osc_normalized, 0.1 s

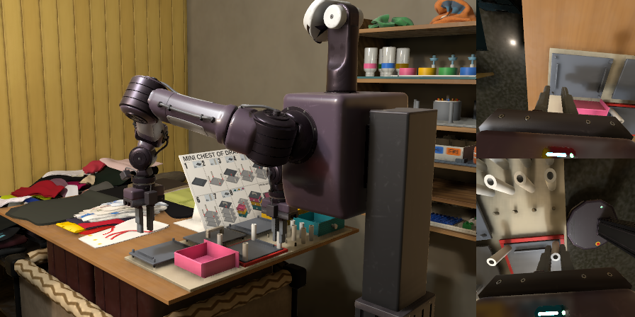R 356 -133 54, 0 0 -100, -100 0 0, 16. L 567 216 116, 0 0 -100, 0 -100 0, 22. Base. Camera -619 990 554, 71 -69 -17, -70 -72 0

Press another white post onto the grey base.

[-0.001, 0.000, 0.004, 0.000, 0.000, 0.000, 0.53, 0.000, 0.000, 0.000, 0.000, 0.000, 0.000, 0.59, 0.000, 0.000, 0.000]
